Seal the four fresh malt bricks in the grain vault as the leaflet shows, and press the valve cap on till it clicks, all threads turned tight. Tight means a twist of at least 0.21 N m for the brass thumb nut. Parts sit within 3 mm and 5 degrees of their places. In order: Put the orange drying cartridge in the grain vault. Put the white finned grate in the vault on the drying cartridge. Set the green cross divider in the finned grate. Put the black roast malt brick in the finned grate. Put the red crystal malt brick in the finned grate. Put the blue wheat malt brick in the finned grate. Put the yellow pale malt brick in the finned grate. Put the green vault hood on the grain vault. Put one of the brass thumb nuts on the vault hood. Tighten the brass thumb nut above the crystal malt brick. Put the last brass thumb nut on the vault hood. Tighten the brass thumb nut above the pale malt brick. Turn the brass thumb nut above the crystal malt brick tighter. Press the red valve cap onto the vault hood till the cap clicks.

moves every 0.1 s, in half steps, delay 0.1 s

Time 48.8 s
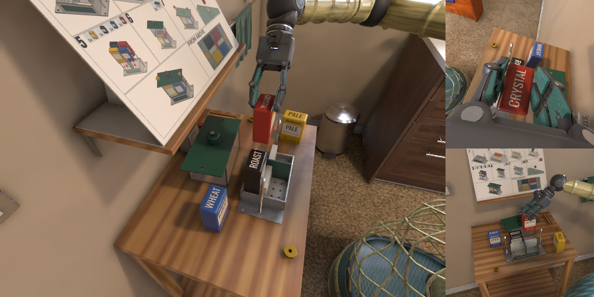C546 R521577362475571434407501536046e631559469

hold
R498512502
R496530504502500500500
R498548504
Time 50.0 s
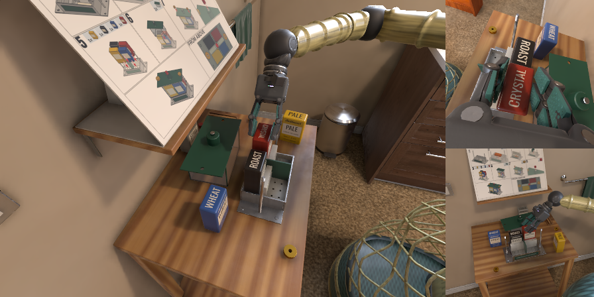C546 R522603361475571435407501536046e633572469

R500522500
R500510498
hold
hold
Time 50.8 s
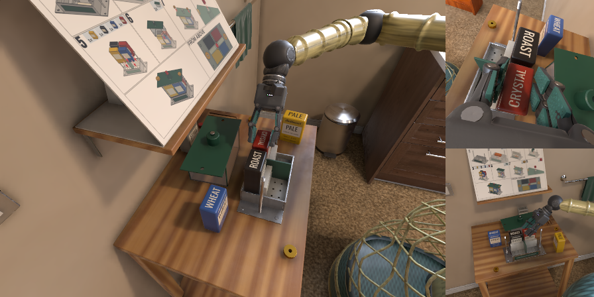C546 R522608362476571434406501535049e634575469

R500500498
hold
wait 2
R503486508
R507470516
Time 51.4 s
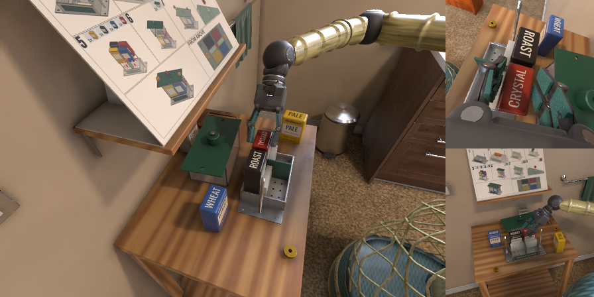C546 R522608361476571434406501535053e634575469

R510456523
R510452525500502500500
R503456516500508500500
R492464501500516500500
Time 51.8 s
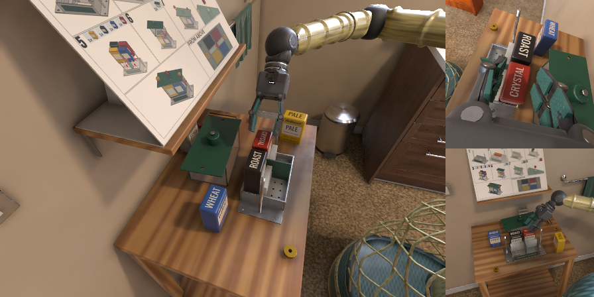C546 R523600366475571434407501536053e637570471

R479478483498528500500
R468490470498536502500e488478495
R463498460498542502500
R459500455498544502500
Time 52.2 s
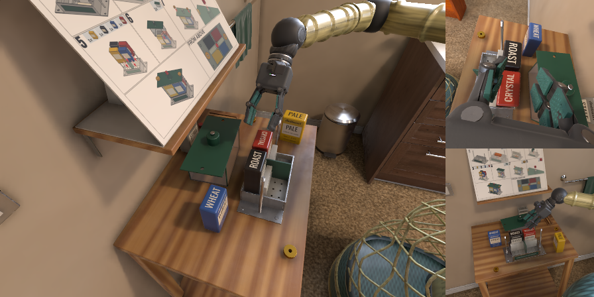C546 R519595364463571440415500553053e636565471

R459504455498544502500
R461506454498544502500
R461508454498546504500e445492463
R459508451498546504500
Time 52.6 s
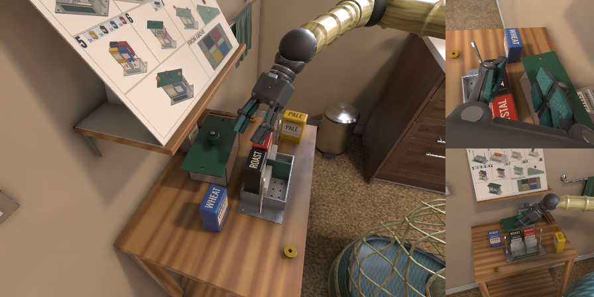C546 R510595354444569454437501577053e627557466

R459512451498546502500
R459510453500546504500
R461514450500546504500
R461514450500546504500e423530423
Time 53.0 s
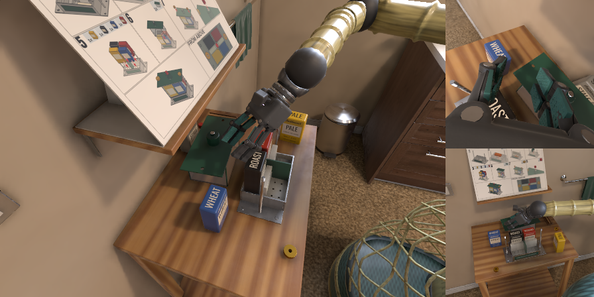C546 R501597344431568475466500594053e613559455

R461516452500546504500e424532417
R463520452500546504500
R463520450502546502500
R465522450502544502500
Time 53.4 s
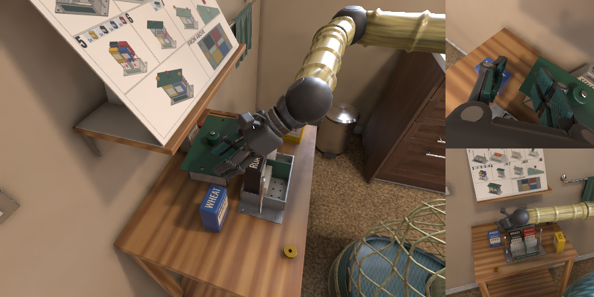C546 R493600334425566499499501600053e598564439

R467518456502542502500
R471516462502536502500
R480510471502528502500
R487508479502520502500
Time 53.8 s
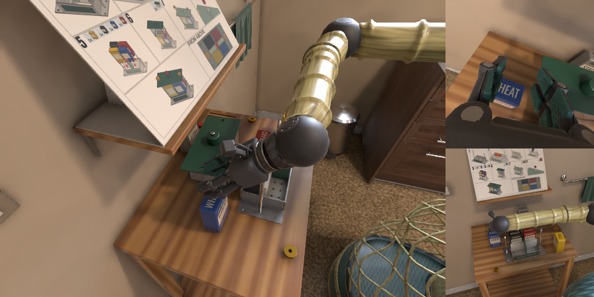C546 R486604326427565520526500597053e585566419

hold
R498502496
hold
hold
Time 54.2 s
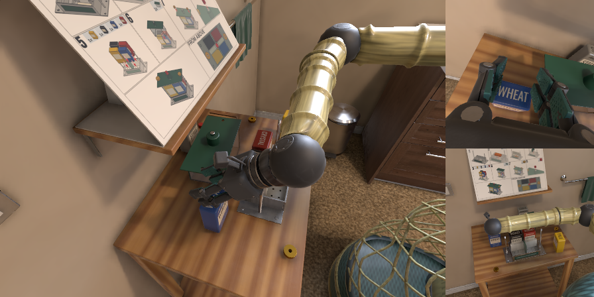C546 R484605322429564529537499593053e581566412

R500500500500502500540
R500500500500502500540
R502500500500500500540
R502500500500500500536
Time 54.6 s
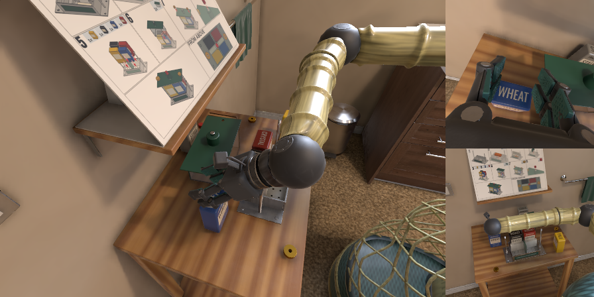C546 R484605322429564529538499593066e581566412

hold
hold
hold
R500512498500498500500
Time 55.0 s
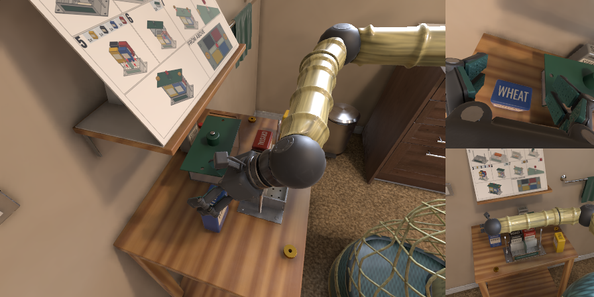C546 R484605322429564529538499593102e581566412

R498528498500496500500
R498540500
R500542500
R502536500
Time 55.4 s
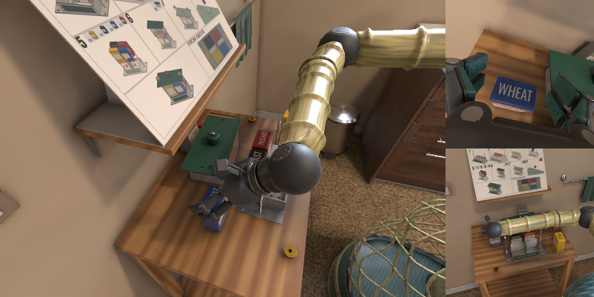C546 R483612322429564528536499593102e582569412

R502526500
R500512500
hold
hold
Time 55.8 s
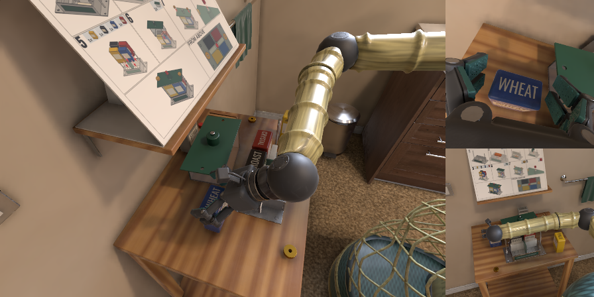C546 R484617322428564528536499593102e582572412

R500498500500500500468
hold
R500500500
hold
hold
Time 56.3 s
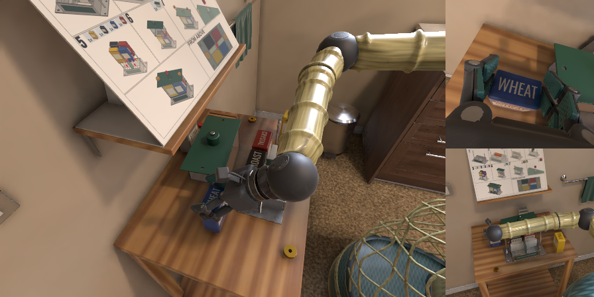C546 R484616322428564528536499593076e582572412

hold
R500500500500500500491
hold
hold
R500484500e500498502
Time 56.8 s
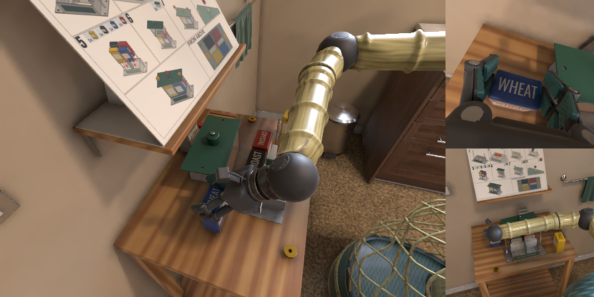C546 R484616322428564528536499593076e582572412

R502462500e498488500
R508436501
R514416503500502500500
R522406505498504500500
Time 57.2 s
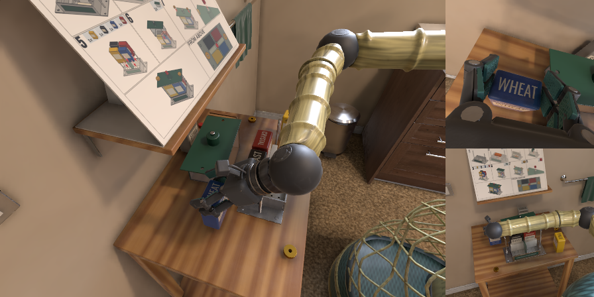C546 R484609322428564528536499593076e582569413

R528400506498506500500
R535402514
R541406519500504500500
R548420531500504500500
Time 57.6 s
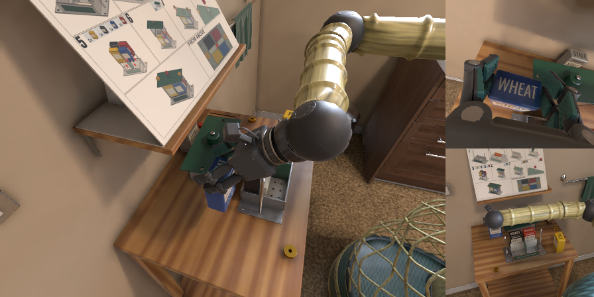C546 R490588324429564529539501592076e583558416

R555434542500504500500e525472544
R562456558502504502500e534486558
R571476568504502502500
R577490569504500502500
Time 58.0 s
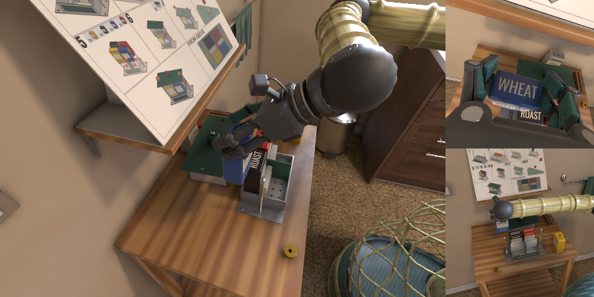C546 R502574333429564531541501591076e588551426

R579500567502498500500
R582508563500496498500
R582514559500494498500
R576516551500494498500
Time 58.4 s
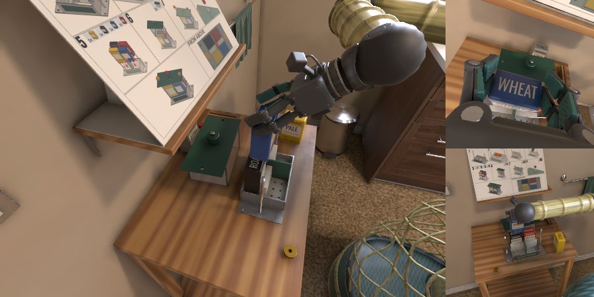C546 R519574347428563530539500592076e601551442

R565516542500496496500e552522555
R550514531500496496500e541518539
R533512522
R517506513
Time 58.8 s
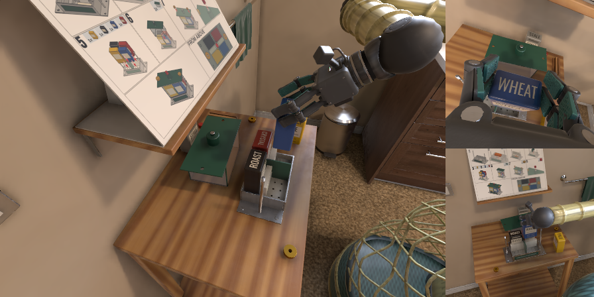C546 R532576356428564527535499594076e612554454

hold
hold
R500500498
R502502500
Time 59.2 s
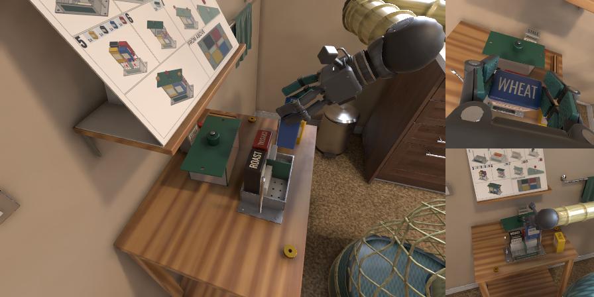C546 R535578358428564527535499594076e614555456

R506512500
R506526502500502502500
R504544502
R502558500
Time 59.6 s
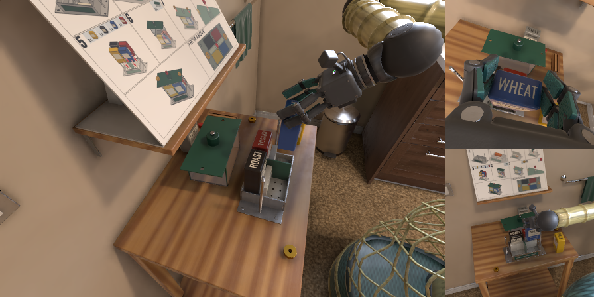C546 R536581359428564528535499594076e615556456

R502564498
R502564498
R498558496
R494550496e500538496
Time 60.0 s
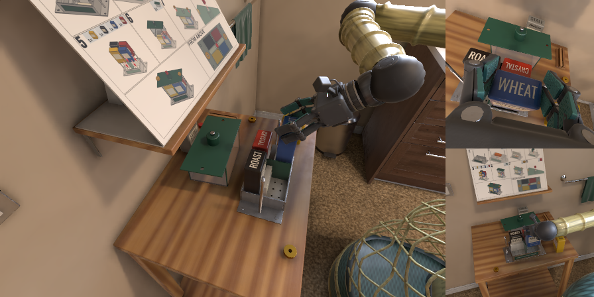C546 R536594359428563528536499593076e615564457

R496546496e502536500
R500544498
R502534500
R500522500
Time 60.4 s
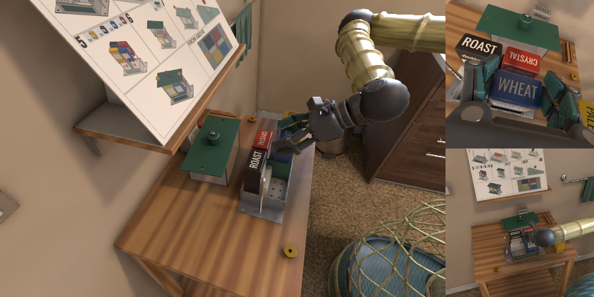C546 R535604358428563528535499594076e615571456

hold
hold
hold
R500500498500500500510
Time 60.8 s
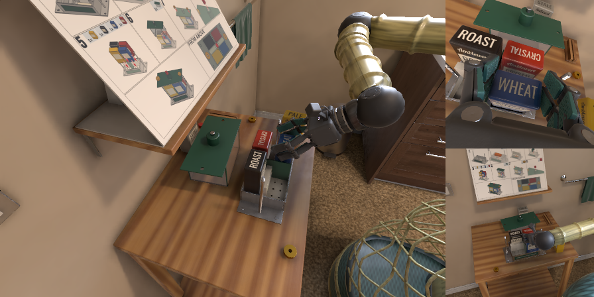C546 R535608358428563528535499594076e616572456

R500500498500500500507
hold
hold
hold
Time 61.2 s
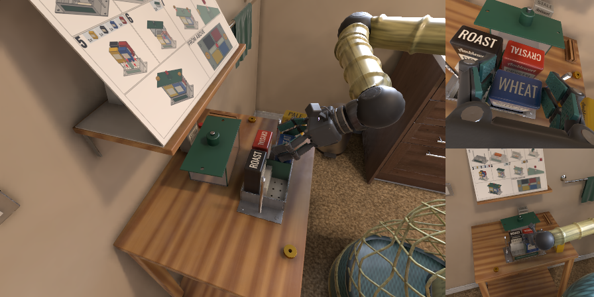C546 R535608358428563528535499594083e615572456

hold
R510488497
R520472493
R527460488
R529454488
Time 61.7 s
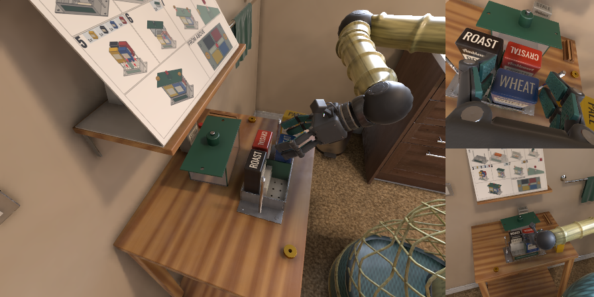C546 R538604357428563528535500594083e615571456

R532454496
R537460508500502498500
R538474532498504494500
R538488556497506490500
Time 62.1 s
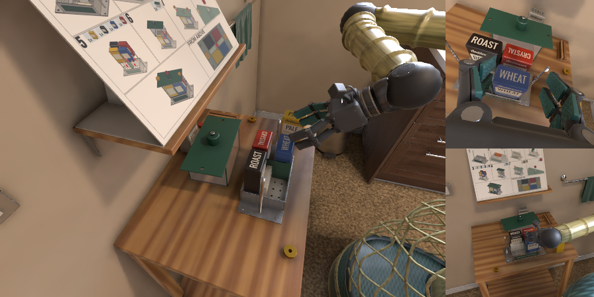C546 R546595357428564528536500593083e616566457

R535506580497508488500e574504555
R532518592495510488500e588518558
R528528596495510488500
R526528592495510488500
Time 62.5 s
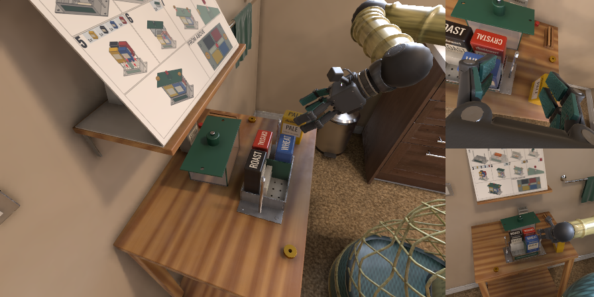C546 R553597375436571530542499591083e631566468

R523528583495508490500
R521522571495506492500
R515516553498506494500
R510512535e535508512
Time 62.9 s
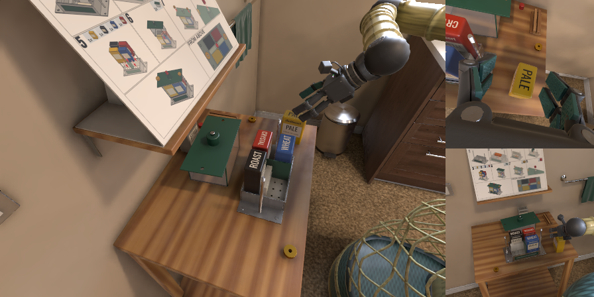C546 R558603392442576531546500589083e650567478

R503508518500502498500
hold
hold
hold
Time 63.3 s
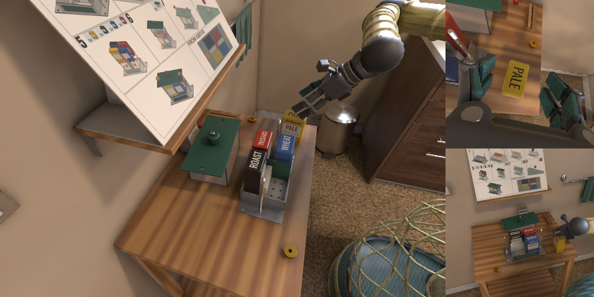C546 R559604396444577531547499588083e655569480

R494514502500500500489
R486528507
R481540509
R479544509
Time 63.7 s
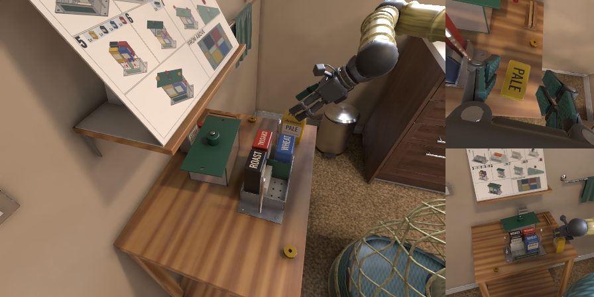C546 R557608397444577531548499588072e655570480

R482538507
R488524507
R494512502
hold
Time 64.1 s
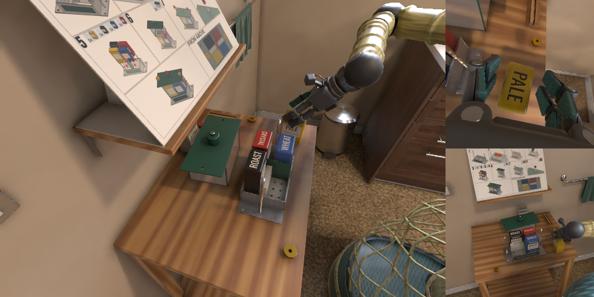C546 R554616399444577531548499588072e655573479

hold
R500498500500500500468
hold
hold
hold
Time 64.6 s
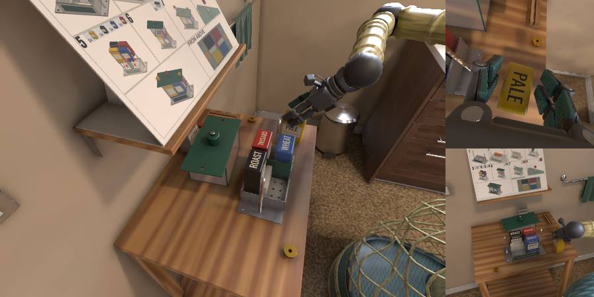C546 R554616399444577531547499588056e655574479

hold
hold
R500500498500500500492
hold
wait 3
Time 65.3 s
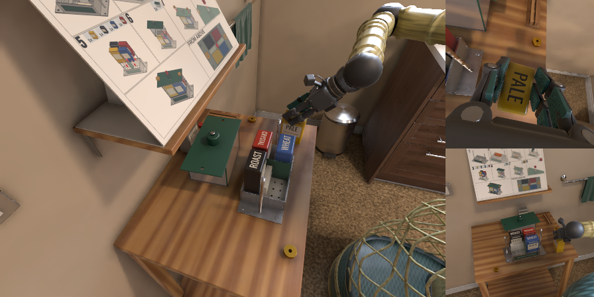C546 R554616399444577531547499588046e655574479

hold
hold
R500482498
R502462496500496500500e500484502
R501436484500484500500e502474502
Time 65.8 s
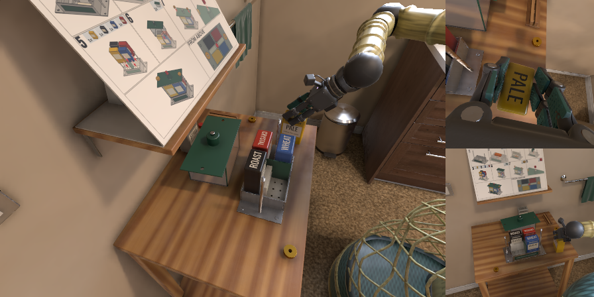C546 R553614399444577531547499588046e655573479

R500420468500472500500
R497416458500464500500
R495422454500458500500
R495424452498454498500e508460503
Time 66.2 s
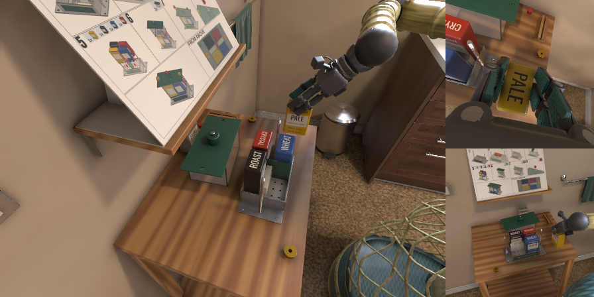C546 R553599393439577520531499595046e656565480

R497426450498454498500e504466502
R497432448500454498500
R495438448500454498500
R488446447498454498500
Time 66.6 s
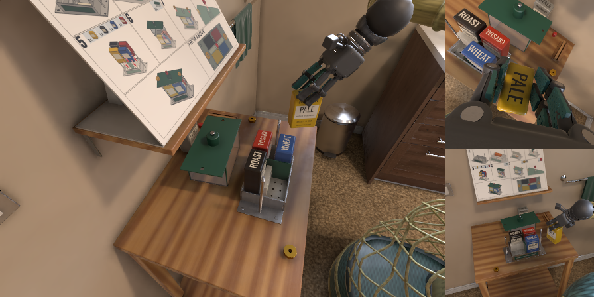C546 R552584382438578499497499600046e656557480

R484456443498454500500e477492491
R478468439500454500500
R474480438500454500500
R468488436498454502500e453514479
